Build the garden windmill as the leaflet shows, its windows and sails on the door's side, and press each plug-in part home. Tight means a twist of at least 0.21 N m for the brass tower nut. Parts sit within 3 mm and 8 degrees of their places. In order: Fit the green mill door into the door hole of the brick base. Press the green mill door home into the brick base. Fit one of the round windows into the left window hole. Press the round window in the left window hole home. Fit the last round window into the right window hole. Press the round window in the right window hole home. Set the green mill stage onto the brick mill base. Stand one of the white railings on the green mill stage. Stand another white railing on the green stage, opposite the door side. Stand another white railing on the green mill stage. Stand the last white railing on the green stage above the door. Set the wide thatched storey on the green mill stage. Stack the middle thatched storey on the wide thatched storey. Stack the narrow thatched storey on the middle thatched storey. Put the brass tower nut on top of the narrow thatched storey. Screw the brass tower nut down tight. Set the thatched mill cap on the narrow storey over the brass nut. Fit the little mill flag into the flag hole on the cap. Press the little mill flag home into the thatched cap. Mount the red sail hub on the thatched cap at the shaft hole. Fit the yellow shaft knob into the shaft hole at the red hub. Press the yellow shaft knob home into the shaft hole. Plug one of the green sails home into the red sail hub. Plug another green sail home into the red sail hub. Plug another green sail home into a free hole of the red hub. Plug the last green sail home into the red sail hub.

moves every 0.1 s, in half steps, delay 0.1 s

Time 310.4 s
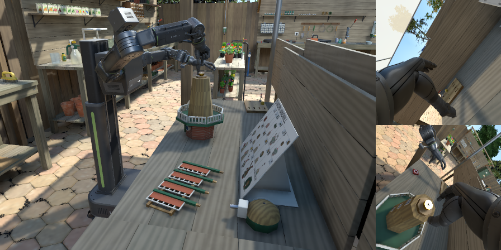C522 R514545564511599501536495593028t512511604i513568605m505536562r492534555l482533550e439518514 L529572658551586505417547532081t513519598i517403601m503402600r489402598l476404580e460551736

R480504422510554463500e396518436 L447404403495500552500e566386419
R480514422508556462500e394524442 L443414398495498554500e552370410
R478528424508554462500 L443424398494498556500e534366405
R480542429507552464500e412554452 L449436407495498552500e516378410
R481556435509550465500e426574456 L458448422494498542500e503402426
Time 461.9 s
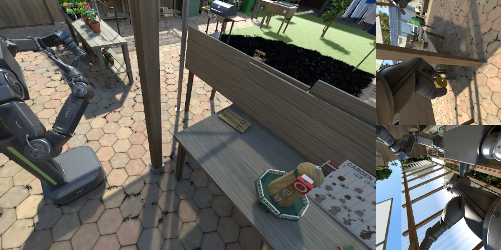C547 R379587427506432573400502509080t513469589i518610590m503611591r490611588l474606569e367656339 L346649510538587533434500575014t512479604i513444605m505462553r492464547l482465542e251636537

B500430501
B500429500
B500428500
B500428500
B500427500
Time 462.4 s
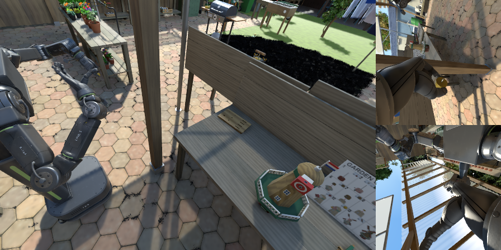C547 R402587398506432573400502509080t513469589i518610590m503611591r490611588l474606569e390656310 L370649481538587533434500575014t512479604i513444605m505462553r492464547l482465542e274636508

B500427500
B500428500
B500429500
B500429500
B500430500
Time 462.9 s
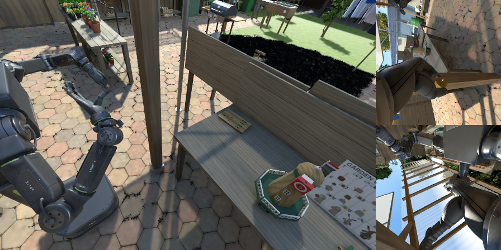C547 R427587368506432573400502509080t513469589i518610590m503611591r490611588l474606569e415656281 L394649451538587533434500575014t512479604i513444605m505462553r492464547l482465542e299636479

B499431499
B499433499
B500435500
B501438500
B500440500
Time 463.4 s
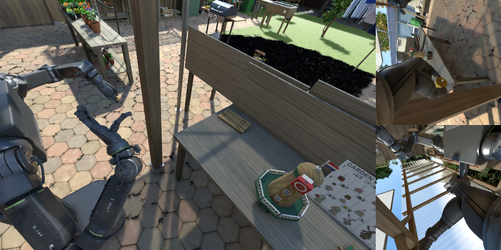C547 R450587339506432573400502509080t513469589i518610590m503611591r490611588l474606569e437656253 L417649423538587533434500575014t512479604i513444605m505462553r492464547l482465542e322636451

B500443500
B500445500
B500448500
B500452500
B500456500
